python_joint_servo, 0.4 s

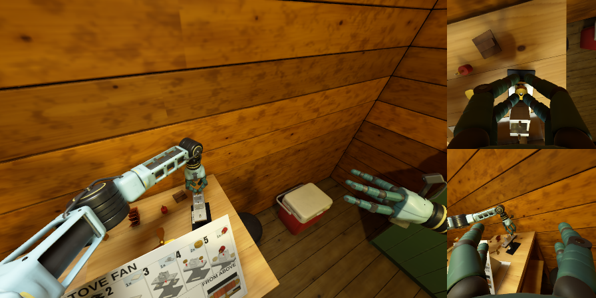R joints -15 35 38 112 -62 73 -131, 437 -329 370, 60 80 -7, 73 -58 -37, 112, tips 19 -66 131, 19 66 131, -19 66 131, -19 -66 131. L joints 65 19 -69 54 -116 86 -40, 587 156 132, 0 0 -100, 30 -95 0, 6, tips 19 11 132, 19 -11 131, -19 -11 131, -19 10 130. Torso joints 851. Base. Camera 137 4 713, 78 5 -62, 7 -100 0
right.servo_j([-0.258, 0.610, 0.660, 1.956, -1.079, 1.278, -2.280])
right.gripper.move(0.112)
right.move_thumb(0.019, -0.066, 0.131)
right.move_index(0.019, 0.066, 0.131)
right.move_middle(-0.019, 0.066, 0.131)
right.move_ring(-0.019, -0.066, 0.131)
left.servo_j([1.138, 0.323, -1.205, 0.948, -2.023, 1.502, -0.703])
left.gripper.move(0.006)
left.move_thumb(0.019, 0.011, 0.132)
left.move_index(0.019, -0.011, 0.131)
left.move_middle(-0.019, -0.011, 0.131)
left.move_ring(-0.019, 0.010, 0.130)
torso.move(0.851)
base.move(0.000, 0.000, 0.000)

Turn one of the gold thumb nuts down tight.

right.servo_j([-0.255, 0.612, 0.657, 1.954, -1.079, 1.278, -2.279])
left.servo_j([1.163, 0.303, -1.281, 0.953, -1.973, 1.466, -1.764])
left.move_thumb(0.019, 0.011, 0.131)
left.move_middle(-0.019, -0.012, 0.131)
left.move_ring(-0.019, 0.012, 0.132)
